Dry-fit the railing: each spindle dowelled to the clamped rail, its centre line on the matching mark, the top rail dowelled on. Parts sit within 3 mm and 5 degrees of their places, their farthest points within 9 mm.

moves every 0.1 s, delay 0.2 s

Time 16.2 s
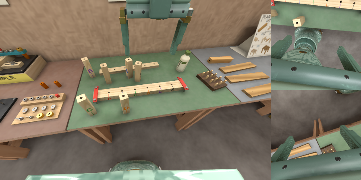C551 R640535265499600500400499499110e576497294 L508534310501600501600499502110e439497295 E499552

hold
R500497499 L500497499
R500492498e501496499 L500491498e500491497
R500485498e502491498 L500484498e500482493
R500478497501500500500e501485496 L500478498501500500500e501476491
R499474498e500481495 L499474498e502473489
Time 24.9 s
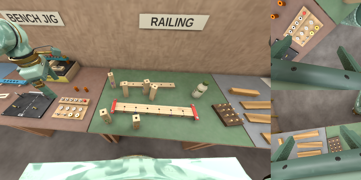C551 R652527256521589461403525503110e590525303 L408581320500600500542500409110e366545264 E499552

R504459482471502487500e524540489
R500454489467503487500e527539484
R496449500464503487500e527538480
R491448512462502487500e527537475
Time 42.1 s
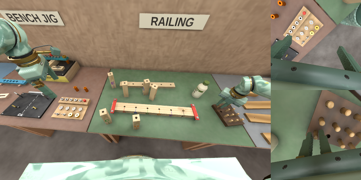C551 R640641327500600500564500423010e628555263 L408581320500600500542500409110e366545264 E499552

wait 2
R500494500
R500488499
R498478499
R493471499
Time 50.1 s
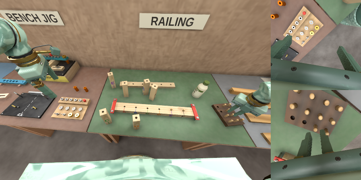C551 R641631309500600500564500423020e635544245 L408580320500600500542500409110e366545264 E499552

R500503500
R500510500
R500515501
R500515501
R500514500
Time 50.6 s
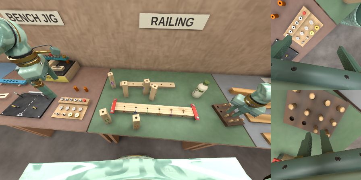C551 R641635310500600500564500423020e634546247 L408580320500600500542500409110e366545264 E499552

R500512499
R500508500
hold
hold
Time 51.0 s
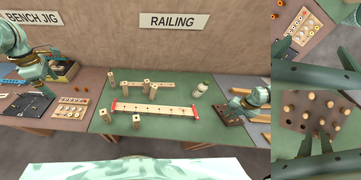C551 R641640310500600500564500423020e634548248 L408580320500600500542500409110e366545264 E499552

R500499499500500500479
hold
hold
hold
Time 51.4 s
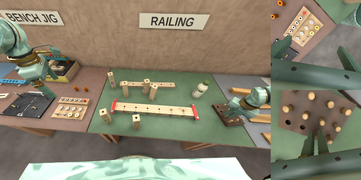C551 R641640309500600500564500423009e634548248 L408580320500600500542500409110e366545264 E499552

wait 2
R500494500
R500487500
R498478500
R493471501
R478472502
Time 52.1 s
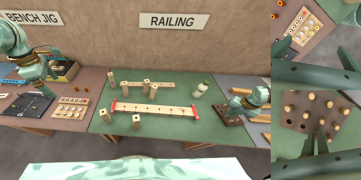C551 R641637309500600500564500423009e634546246 L408580320500600500542500409110e366545264 E499552

R462478504
R452486505
R449492506
R447496506e497504516
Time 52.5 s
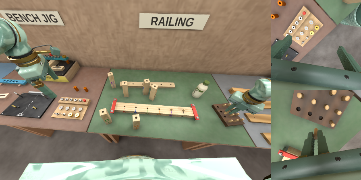C551 R630626311501600500564500423009e635544245 L408580320500600500542500409110e366545264 E499552

R447498506
R448498506
R448499505
R448498505
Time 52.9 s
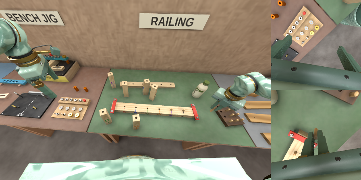C551 R607624314500600500564500423009e633546253 L408580320500600500542500409110e366545264 E499552

R448498505
R448498506
R448498506
R447498505
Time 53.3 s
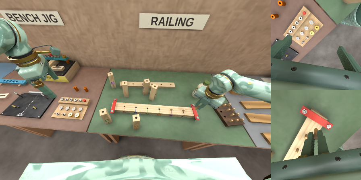C551 R584624316500600500564499423009e628552265 L408580320500600500542500409110e366545264 E499552

R448499505
R448499506e472509535
R448500506
R452502505
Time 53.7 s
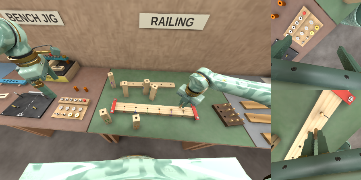C551 R561623319500600500564499423009e617557280 L408580320500600500542500409110e366545264 E499552

R457505504
R469508503
R483510501
R493506500
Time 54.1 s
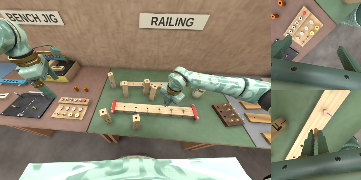C551 R541625322500600499564499423009e604562291 L408581320500600500542500409110e366545264 E499552

R498502500
hold
hold
hold
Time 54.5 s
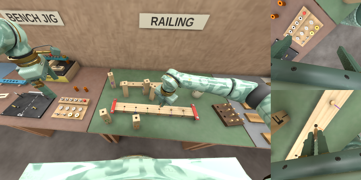C551 R538628322500600500564500423009e602563292 L408581320500600500542500409110e366545264 E499552

hold
R501499499
hold
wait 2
R501506500
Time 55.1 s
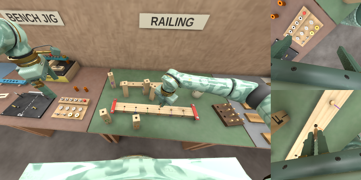C551 R538627322500600500564500423009e603563292 L408581320500600500542500409110e366545264 E499552

R501512500
R500515500
R500515500501500500500
R500513500
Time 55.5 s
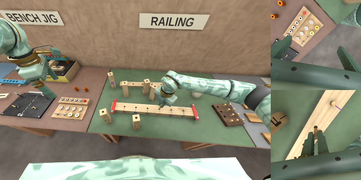C551 R538632322500600499564500423009e602565291 L408581320500600500542500409110e366545264 E499552

R500511499
R500510499
R501514500
R501514500
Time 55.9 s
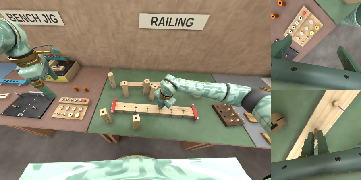C551 R538636323500600500564500423009e602567291 L408581320500600500542500409110e366545264 E499552

R501515499
R501516499
R501515499
R501511499
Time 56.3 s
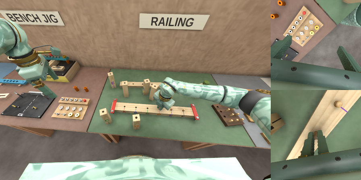C551 R538641323500600501564501423010e601570290 L408581320500600500542500409110e366545264 E499552

R501510499
hold
hold
R501504499
R501500499499500500511
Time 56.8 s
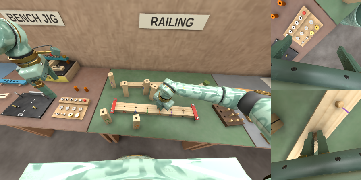C551 R538641323500600501564501423009e601571291 L408581320500600500542500409110e366545264 E499552

R501499499
R501499500500500500500
hold
R500498499
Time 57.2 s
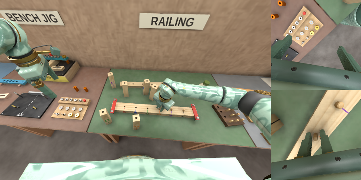C551 R538641322500600500564500423020e601570290 L408581320500600500542500409110e366545264 E499552

R500492500
R501483500
R506473498
R514468497
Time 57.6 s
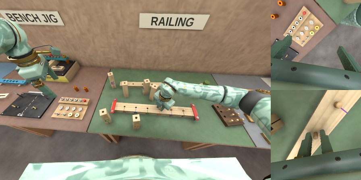C551 R539638322500600500564500423020e601568290 L408581320500600500542500409110e366545263 E499552

R529475494
R543487491
R550494490
R551498490
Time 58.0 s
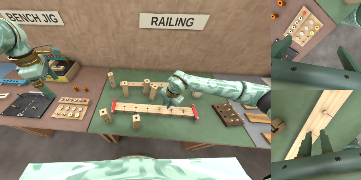C551 R550627320500600500564500423020e612561284 L408581320500600500542499409110e366545263 E499552

R551500489
R551500489
R550500490
R551500490
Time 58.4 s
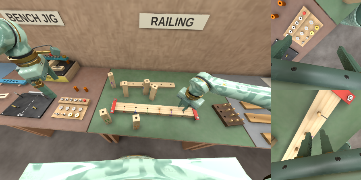C551 R573627315500600500564500423020e625555269 L408581320500600500542500409110e366545264 E499552

R551501490
R551501490
R551500490
R551500490
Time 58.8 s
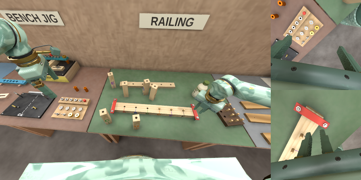C551 R595627311500600500564500423020e633549254 L408581320500600500542500409110e366545264 E499552

R551500490
R550500490
R550501490
R550502489
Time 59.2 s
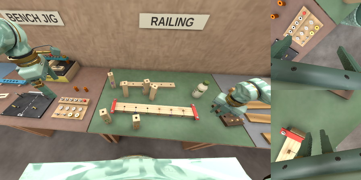C551 R617627306500600500564500423020e635543243 L408581320500600500542500409110e366545264 E499552

R548503490
R542505491
R531508494
R518508496
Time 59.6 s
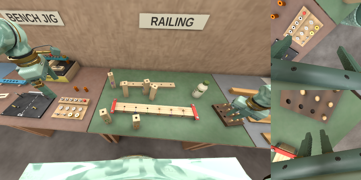C551 R638629302500600500564500423020e636540238 L408581320500600500542500409110e366545264 E499552

R508505498
hold
hold
hold
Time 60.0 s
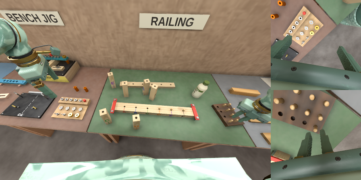C551 R643631301500600500564500423020e636540239 L408581320500600500542500409110e366545264 E499552

hold
R499500500
hold
R499500500
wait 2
R500506500
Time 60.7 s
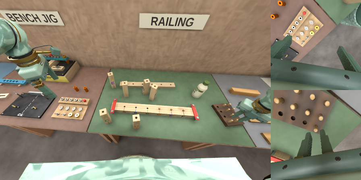C551 R642631301500600500564500423020e636540239 L408581320500600500542500409110e366545264 E499552

R499513500
R499516499
R500515499
R500513499
